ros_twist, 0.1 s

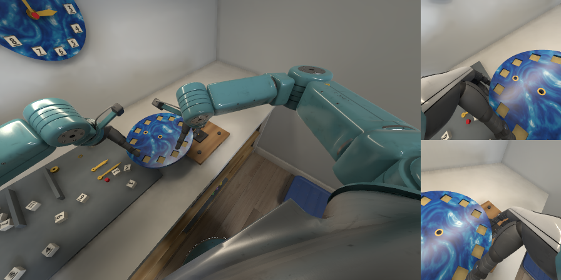R 492 -117 104, 10 35 -93, 64 -74 -21, 94, tips 16 -27 117, 20 93 126, -1 70 133. L 542 83 104, -9 -35 -93, -91 -34 22, 96, tips 16 27 116, 20 -96 126, 2 -74 128. Base. Head -27 51. Camera 164 -35 487, 55 -29 -78, -46 -89 0

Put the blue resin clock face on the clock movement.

right_twist: {linear: {x: -0.047, y: -0.181, z: 0.005}, angular: {x: 0.02, y: 0.01, z: -0.57}}
right_gripper: {position: 0.079}
right_thumb: {thumb_x: 0.000, thumb_y: 0.000, thumb_z: 0.000}
right_index: {index_x: 0.000, index_y: 0.000, index_z: 0.000}
right_middle: {middle_x: 0.000, middle_y: 0.000, middle_z: 0.000}
left_twist: {linear: {x: 0.054, y: -0.218, z: -0.007}, angular: {x: -0.04, y: 0.02, z: -0.53}}
left_gripper: {position: 0.083}
left_thumb: {thumb_x: 0.000, thumb_y: 0.000, thumb_z: 0.000}
left_index: {index_x: 0.000, index_y: 0.000, index_z: 0.000}
left_middle: {middle_x: 0.000, middle_y: 0.000, middle_z: 0.000}
cmd_vel: {linear: {x: 0.000, y: 0.000}, angular: {z: 0.00}}
head: {pan: 0.00, tilt: 0.00}
